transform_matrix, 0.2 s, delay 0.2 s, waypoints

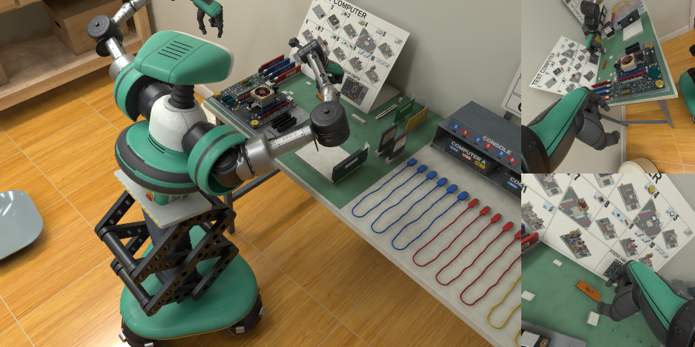R 637 -72 931, 1 0 -100, 100 -6 1, 20, tips 15 22 124, 15 71 125, 6 43 74, -10 40 66, -21 39 59. L 460 345 1024, 1 -1 -100, -45 89 -1, 28, tips 15 -17 124, 15 -77 126, 7 -43 74, -10 -40 66, -21 -39 59. Base. Camera -412 -952 1964, 43 51 -74, 76 -65 -1
right matrix: 0.058 0.998 0.006 0.637 0.998 -0.058 0.001 -0.072 0.002 0.006 -1.000 0.931; gripper: 0.020; thumb: 0.015 0.022 0.124; index: 0.015 0.071 0.125; middle: 0.006 0.043 0.074; ring: -0.010 0.040 0.066; little: -0.021 0.039 0.059
left matrix: -0.894 -0.449 0.013 0.460 -0.449 0.894 -0.006 0.345 -0.009 -0.011 -1.000 1.024; gripper: 0.028; thumb: 0.015 -0.017 0.124; index: 0.015 -0.077 0.126; middle: 0.007 -0.043 0.074; ring: -0.010 -0.040 0.066; little: -0.021 -0.039 0.059
base: 0.000 0.000 0.000

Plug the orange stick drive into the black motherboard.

right matrix: 0.180 0.984 0.015 0.650 0.984 -0.180 0.001 -0.060 0.003 0.014 -1.000 0.892; gripper: 0.022; thumb: 0.015 0.021 0.124; index: 0.014 0.072 0.125; little: -0.021 0.039 0.058
left matrix: -0.874 -0.485 -0.004 0.456 -0.485 0.874 0.000 0.364 0.004 0.002 -1.000 1.024; thumb: 0.015 -0.016 0.124; little: -0.022 -0.039 0.059
